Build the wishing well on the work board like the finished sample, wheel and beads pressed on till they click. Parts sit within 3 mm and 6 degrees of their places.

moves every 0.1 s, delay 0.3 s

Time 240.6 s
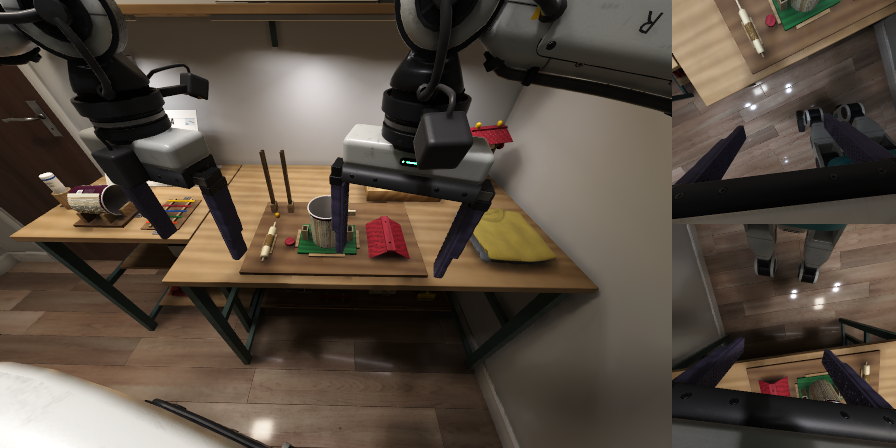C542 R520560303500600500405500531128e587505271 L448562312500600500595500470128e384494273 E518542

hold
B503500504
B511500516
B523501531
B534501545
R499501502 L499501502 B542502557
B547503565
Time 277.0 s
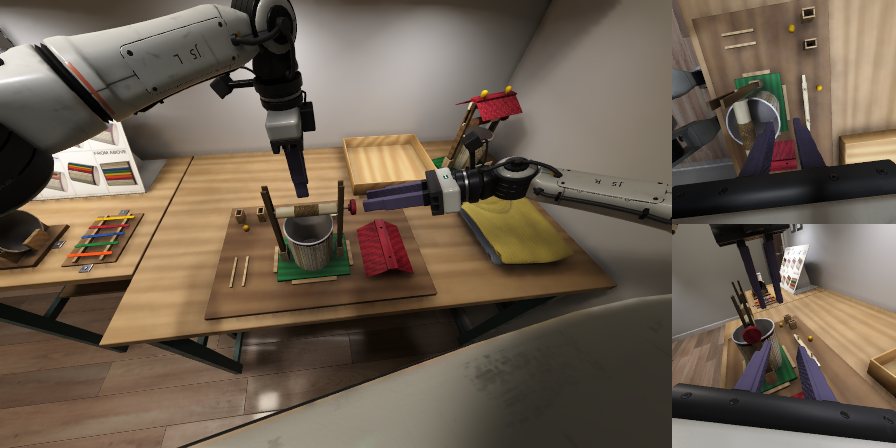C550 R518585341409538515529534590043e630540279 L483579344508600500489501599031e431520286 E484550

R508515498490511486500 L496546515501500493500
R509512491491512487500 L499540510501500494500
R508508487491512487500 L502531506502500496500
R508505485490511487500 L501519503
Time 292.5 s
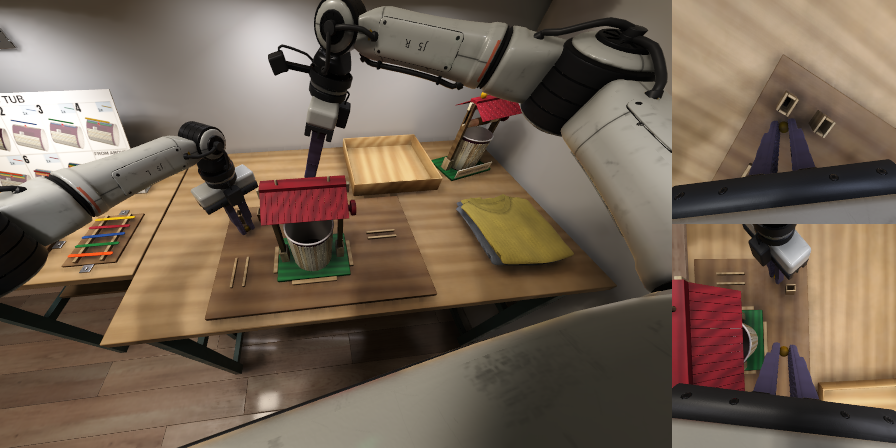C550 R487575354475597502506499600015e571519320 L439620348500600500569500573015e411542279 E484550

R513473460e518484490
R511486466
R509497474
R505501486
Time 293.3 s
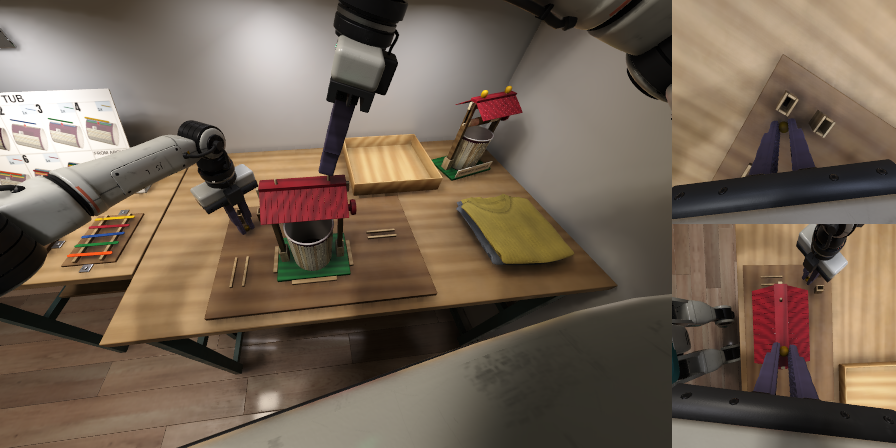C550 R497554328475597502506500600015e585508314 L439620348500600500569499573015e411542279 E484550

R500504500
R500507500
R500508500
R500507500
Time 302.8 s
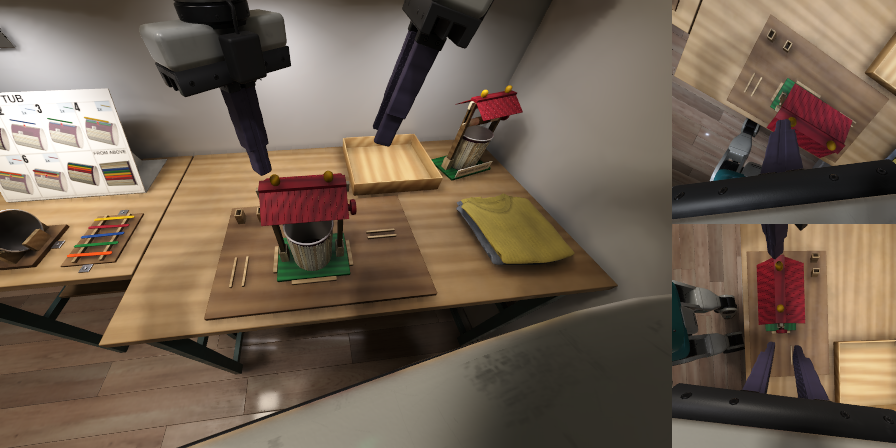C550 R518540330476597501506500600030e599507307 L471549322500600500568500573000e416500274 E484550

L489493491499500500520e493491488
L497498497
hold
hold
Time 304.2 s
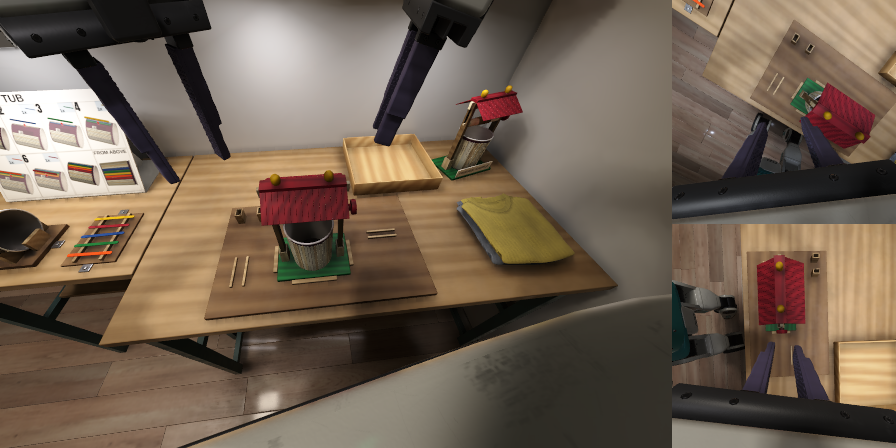C550 R518540330476597502506500600030e599506307 L457540311500600500568500573056e404492262 E484550

done
